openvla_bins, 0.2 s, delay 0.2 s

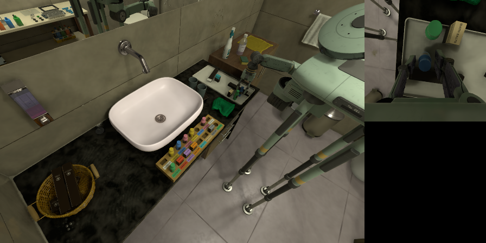R 446 -238 1257, -17 74 65, -85 -44 27, 44. Base. Camera 864, 7 -62 -78

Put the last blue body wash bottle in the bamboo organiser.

128 128 128 128 128 128 50 128 128 128
